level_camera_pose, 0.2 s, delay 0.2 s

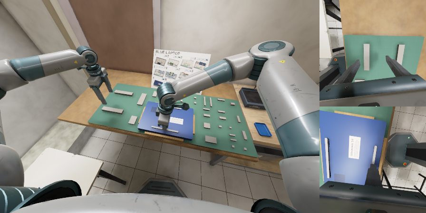R 29 541 304, 0 100 0, -22 0 -98, 0. L -336 480 498, 0 100 0, 5 0 100, 100. Base. Camera 599, 0 76 65, 100 0 0
R507635326500600500478500402000 L416620375500600500505500600100 B500500500

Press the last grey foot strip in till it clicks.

R507640326 L416620374
